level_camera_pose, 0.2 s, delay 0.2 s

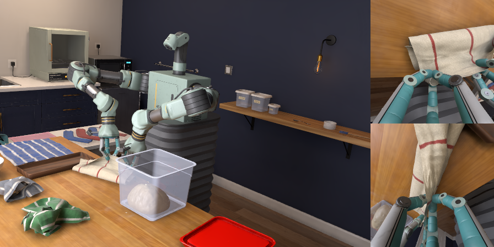R -289 604 1592, 12 96 -25, 59 14 79, 0, tips 0 -9 145, 6 4 143, -5 4 143. L -189 614 1542, -22 95 24, -97 -22 0, 0, tips 0 6 148, 6 -3 148, -9 -4 149. Base. Camera 1579, 2 25 97, 100 -9 0
R428651648512596475559514579000t500500500i500500500m500500500 L453654636478595524403478500000t500500500i500500500m500500500 B500500500

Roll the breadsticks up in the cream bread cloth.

R428651648510597476576508565000t500508496i493495495m507495496 L454656637475594521403476492007t500486492i482510488m521510487
